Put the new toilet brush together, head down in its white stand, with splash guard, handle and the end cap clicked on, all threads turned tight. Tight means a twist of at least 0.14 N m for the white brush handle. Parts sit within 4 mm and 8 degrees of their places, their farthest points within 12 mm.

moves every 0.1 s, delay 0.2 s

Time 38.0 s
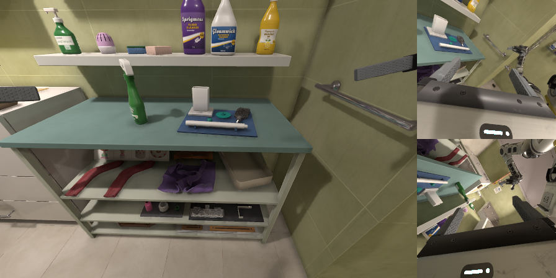C533 R563509308405528512479469407110e622551258 L442512297582511556555460427110e393578265

hold
R500498500 L500499500
R500494500e500494500 L500494500e500494500
R500489500e500488499 L500488500e500488500
R500483500e500483499 L500483500e501483500
R500479500e500479501 L500479500e500479500
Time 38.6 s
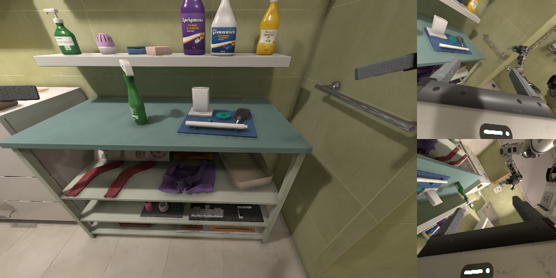C533 R563509308405528512479468407110e622552258 L442512297582511556555460427110e393578265

R500474500e499476502 L500475500e498474501
R500474500e499476503 L500474500e496474501
R500478500e500479501 L500478500e498478500
R500481500e500481500 L500480500e500480500
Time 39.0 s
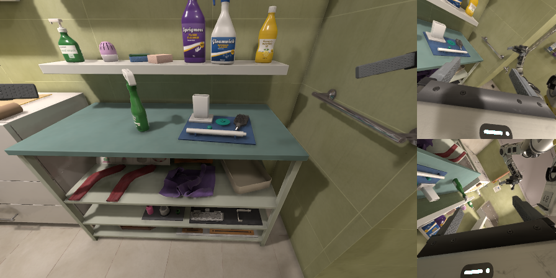C533 R563508308405528512479469407110e622552259 L443511297582511556555460427110e392578266

R500480500e500480500 L500480500e500480500
R500480500e500480500 L500480500e500481500
R500481500e500481499 L500481500e501481500
R500480500e500480499 L500480500e501480500
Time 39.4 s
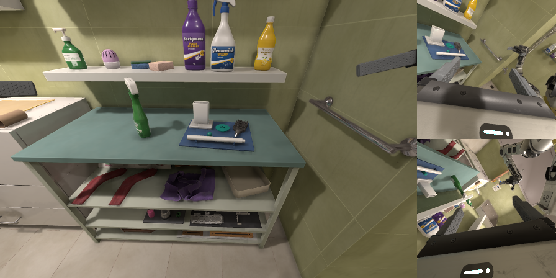C533 R563507308405528512479469407110e622551259 L442510297582511556555460427110e391577266

R500479500e500479500 L500479500e500479500
R500480500e500480500 L500480500e501480500
R500479500e500479500 L500479500e500479500
R500479500e500479500 L500479500e500479500
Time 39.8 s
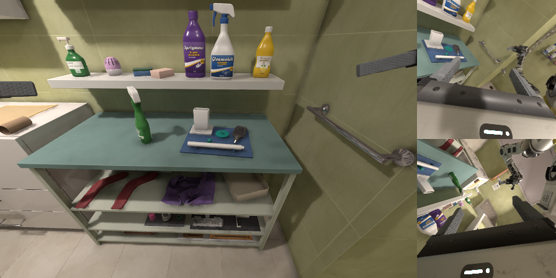C533 R563508308405528512479469407110e622551259 L442510297582511556555460427110e391577266

R500480500e500479499 L500480500e500480500
R500480500e500480500 L500480500e500480500
R500480500e500480500 L500480500e500481500
R500481500e500480500 L500481500e501481500
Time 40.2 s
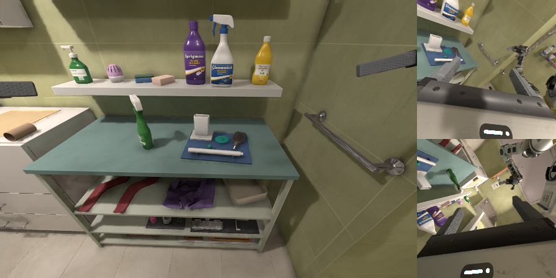C533 R563508308405528512479469407110e622551259 L442510297582511556555460427110e391577266

R500481500e500481499 L500481500e501482500
R500483500e500482498 L500483500e502484499
R500488500e501485496 L500488500e504488499
R500494500 L500494500e503494499
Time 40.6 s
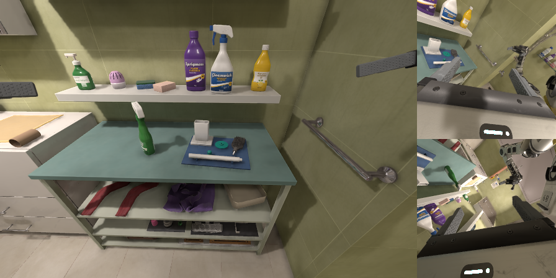C533 R563508308405528512479469407110e622551259 L442510297582511556555460427110e392577266

hold
hold
hold
hold
B501500501
